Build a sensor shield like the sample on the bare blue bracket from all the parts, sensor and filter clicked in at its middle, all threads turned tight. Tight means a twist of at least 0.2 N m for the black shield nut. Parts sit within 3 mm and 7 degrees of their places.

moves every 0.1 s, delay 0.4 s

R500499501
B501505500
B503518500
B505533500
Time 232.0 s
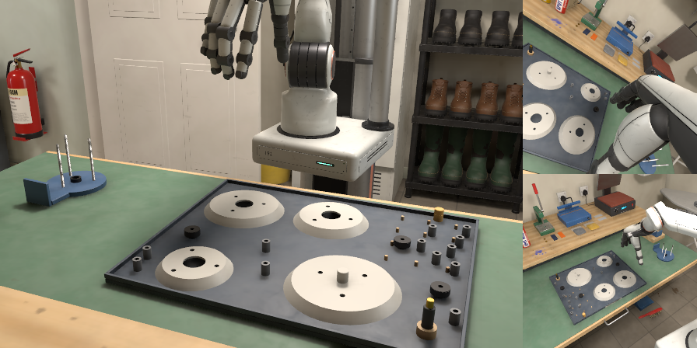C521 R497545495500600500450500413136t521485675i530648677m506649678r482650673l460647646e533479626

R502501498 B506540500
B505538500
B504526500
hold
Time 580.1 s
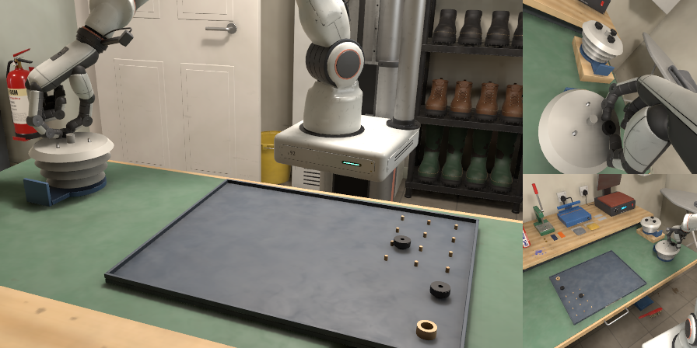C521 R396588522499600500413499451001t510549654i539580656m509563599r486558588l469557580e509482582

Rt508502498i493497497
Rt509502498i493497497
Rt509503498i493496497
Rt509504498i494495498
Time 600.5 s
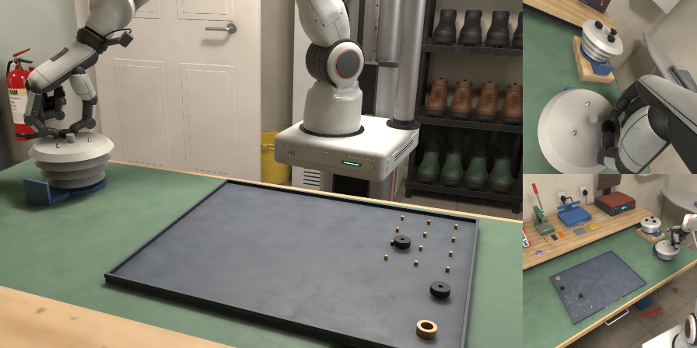C521 R396589522499600500413499451009t524543655i525585657m509563599r486558588l469557580e509482582

Rt486502500i512497500
Rt484506500i514494500
Rt490507500i510494500
Rt498507499i503494499
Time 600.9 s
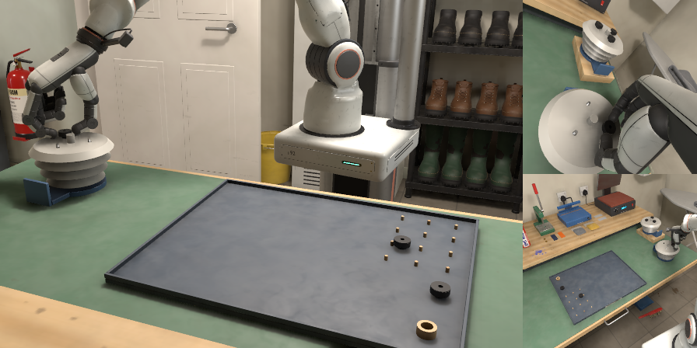C521 R396589522499600500413499451015t523539654i527589657m509563599r486558588l469557580e509482582

Rt504508499i497493498
Rt505508499i495492498
Rt505504499i496495498
Rt505503499i496496498
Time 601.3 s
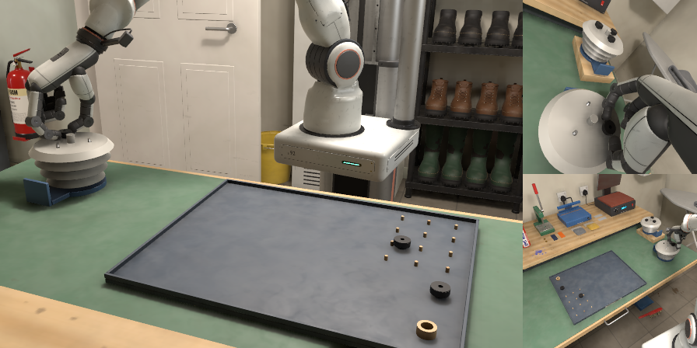C521 R396589522499600500413499451004t509547654i541582657m509563599r486558588l469557580e509482582

Rt506502499i495497498
Rt507502499i494497498
Rt509502498i494497497
Rt510502498i494497497
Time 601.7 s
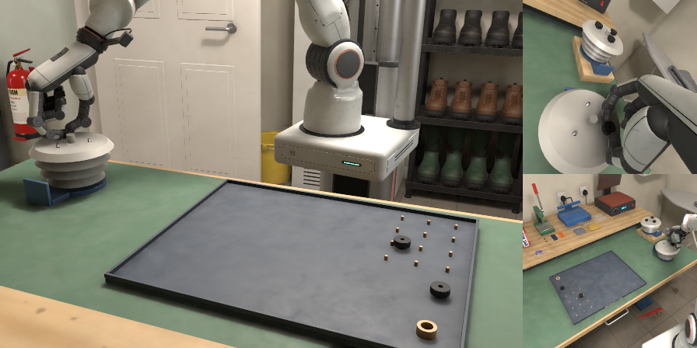C521 R396589522499600500413499451001t512549654i538580657m509563599r486558588l469557580e509482582

Rt510504498i494496497
Rt509505498i495495498
Ri497495498
Rt504499500i499501500
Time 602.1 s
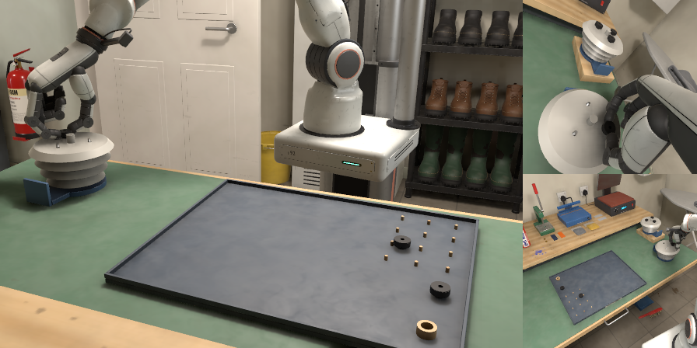C521 R396589522499600500413499451006t518545655i531584657m509563599r486558588l469557580e509482582

Rt502496499i499504499
Ri499505499
Rt496497499i504503499
Rt489501500i510499500
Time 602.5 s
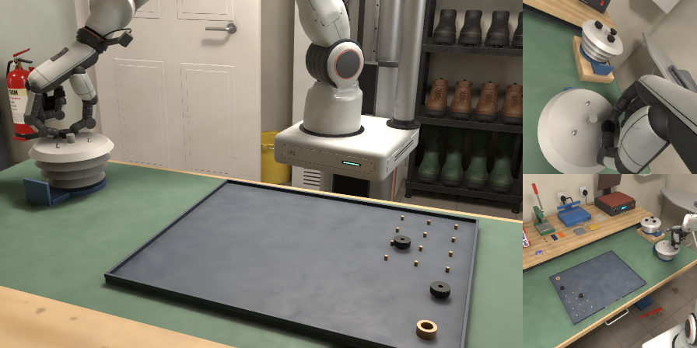C521 R396589522499600500413499451009t524543655i525585658m509563599r486558588l469557580e509482582

Rt484504500i514495500
Rt486506500i512494500
Rt494507500i505494500
Rt501508500i499493499
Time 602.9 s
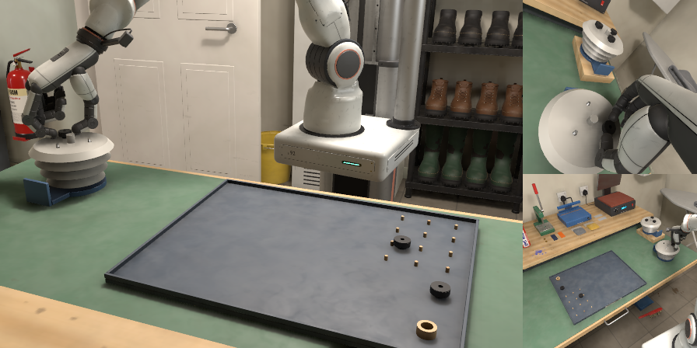C521 R396589522499600500413499451015t521540654i530589657m509563599r486558588l469557580e509482582

Rt505508499i495492498
Rt506506499
Rt505504499i496495498
Rt506503499i496496498
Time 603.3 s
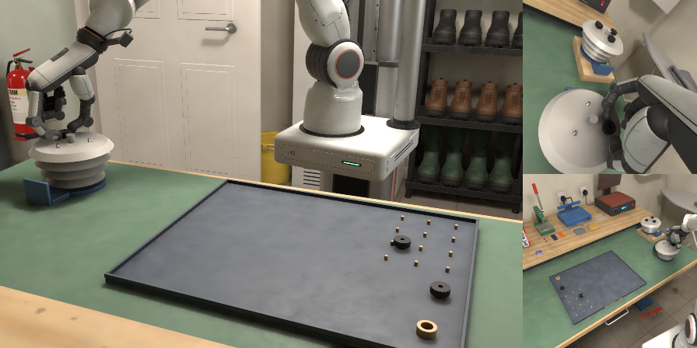C521 R396589522499600500413499451003t509548654i540581657m509563599r486558588l469557580e509482582

Rt507502499i494497498
Rt509502498i494497497
Rt510502498i493497497
Rt510503498i494496497
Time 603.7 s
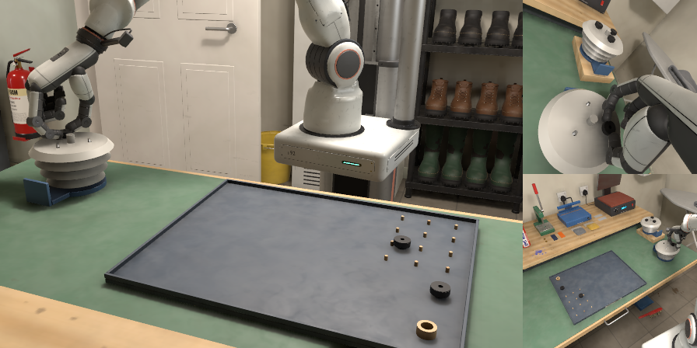C521 R396589522499600500413499451001t512549655i537581657m509563599r486558588l469557580e509482582

Rt510504498i495495498
Rt508505498i497495498
Rt505505498
Rt503502498i500498498
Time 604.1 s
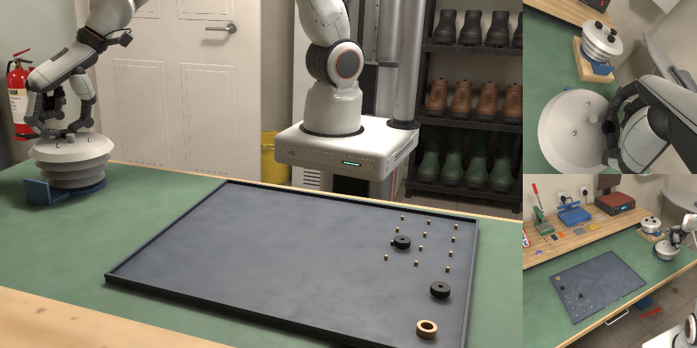C521 R396589522499600500413499451007t519545655i529584657m509563599r486558588l469557580e509482582

Rt502497499i499503499
R502499499t502496500i499505500
Ri499504500
Rt500498500
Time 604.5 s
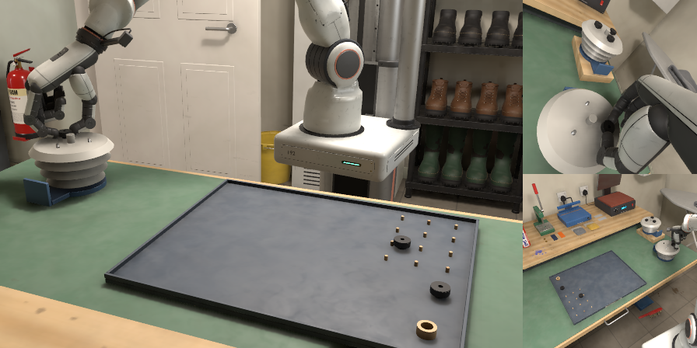C521 R395589522499600500413499451009t524543655i525585657m509563599r486558588l469557580e509482582

Rt499499500i501500500
Rt498499500i501500500
Rt500501500i500501500m500500501r500500501
Rt500502500m500499504r500500503l500499503
